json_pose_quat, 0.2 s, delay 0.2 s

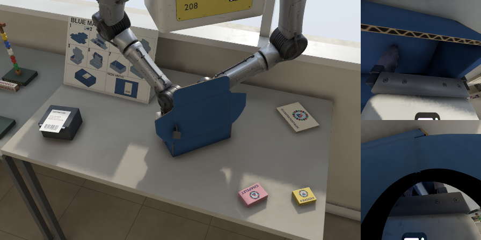R -11 -117 819, 1 -10 -99, 11 -99 10, 43. L -37 60 801, -2 12 -99, -11 99 12, 93. Base. Camera 896 -341 1778, -70 21 -69, 30 95 -2
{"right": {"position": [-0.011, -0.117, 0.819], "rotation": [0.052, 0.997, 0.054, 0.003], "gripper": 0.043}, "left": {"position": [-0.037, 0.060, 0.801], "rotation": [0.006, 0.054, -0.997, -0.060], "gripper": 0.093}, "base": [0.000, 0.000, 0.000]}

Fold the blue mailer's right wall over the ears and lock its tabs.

{"right": {"position": [-0.010, -0.128, 0.813], "rotation": [0.011, 0.998, 0.054, -0.001], "gripper": 0.027}, "left": {"position": [-0.037, 0.060, 0.795], "rotation": [0.007, 0.054, -0.996, -0.067], "gripper": 0.094}}
